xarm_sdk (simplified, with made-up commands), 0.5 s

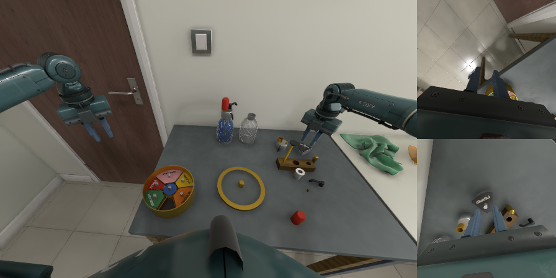R 593 -378 790, 0 0 -100, -75 -66 0, 26. L 451 382 890, 0 0 -100, 59 -81 0, 26. Base. Camera 112 6 1206, 74 6 -67, 8 -100 0
right.set_servo_cartesian([592.7, -377.5, 790.0, -179.8, 0.2, -48.9])
right.set_gripper_position(197)
left.set_servo_cartesian([450.6, 382.3, 890.2, 179.7, 0.1, 36.2])
left.set_gripper_position(204)
base.move(0.0, 0.0, 0.0)

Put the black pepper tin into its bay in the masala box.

right.set_servo_cartesian([595.4, -374.1, 761.7, -179.8, 0.2, -48.9])
left.set_servo_cartesian([450.7, 382.4, 890.0, 179.8, 0.1, 36.2])
base.move(-0.2, -0.1, 0.0)
